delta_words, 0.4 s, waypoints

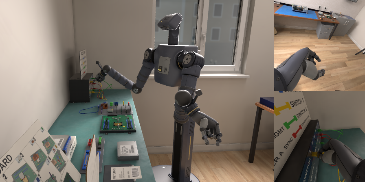R -398 403 1915, -72 70 -1, 7 9 99, 0, tips 12 51 122, 15 59 127, 6 46 63, -10 43 55, -22 42 50. L 309 406 769, -2 70 -72, -97 -20 -16, 17, tips 15 -24 124, 15 -69 125, 6 -43 74, -9 -40 65, -22 -39 59. Base. Camera 577, 0 25 97, 100 -1 0

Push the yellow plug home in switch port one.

R left 2 down 2 near 1 ccw 2t504492500i502491495m500498506r500498506l501498505 L left 5 down 1 near 2 tipaway 0 open 1t500500500i500500500m500500499r500500499l500500500 B500500501
